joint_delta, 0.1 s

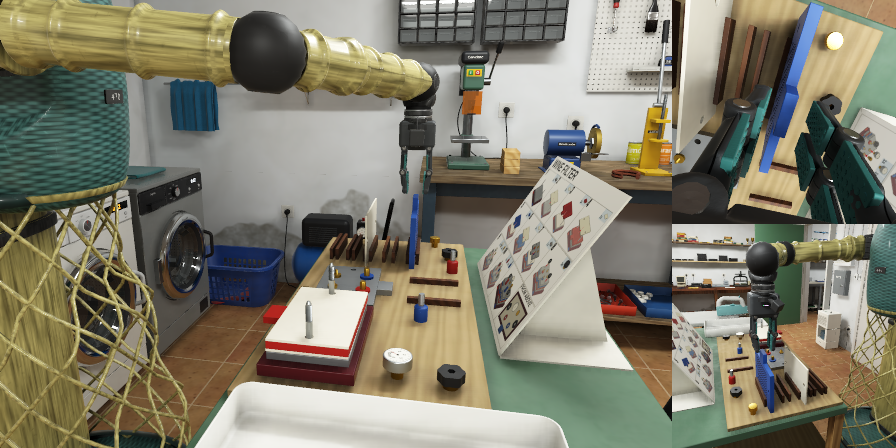R joints 84 5 88 70 85 86 -21, 820 192 1049, 1 -1 -100, 100 -6 1, 34. Torso joints 820. Base. Camera 794 -949 1266, -14 95 -27, 99 14 0

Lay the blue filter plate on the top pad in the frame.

R499501500501500500500500 B500500500
